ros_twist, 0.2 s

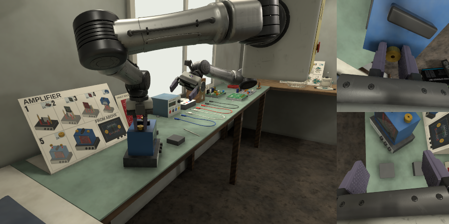R 404 -30 993, 14 80 -58, 96 4 29, 94. L 423 244 911, 0 0 -100, -71 -71 0, 24. Base. Camera -113 850 1209, 53 -79 -29, -83 -56 0

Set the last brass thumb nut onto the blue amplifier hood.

right_twist: {linear: {x: 0.000, y: 0.000, z: 0.000}, angular: {x: 0.00, y: 0.00, z: 0.00}}
right_gripper: {position: 0.094}
left_twist: {linear: {x: 0.000, y: 0.000, z: 0.000}, angular: {x: 0.00, y: 0.00, z: 0.02}}
left_gripper: {position: 0.039}
cmd_vel: {linear: {x: 0.000, y: 0.000}, angular: {z: 0.00}}
